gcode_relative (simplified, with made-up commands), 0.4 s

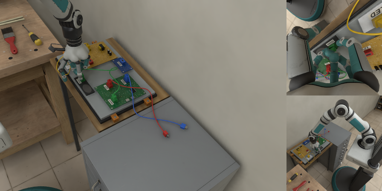R 541 166 63, -6 -11 -99, 98 -22 -3, 53, tips 0 -66 147, 22 -7 147, -9 -13 123, 12 -17 92, -22 -7 148. Base. Camera 124 -575 853, 50 44 -74, 71 -70 6

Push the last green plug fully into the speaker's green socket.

G91 G1 X0.2 Y-1.5 Z9.7 A0.0 B0.0 C0.0 S53.6
M100 (little) 0.9 -0.2 -2.7
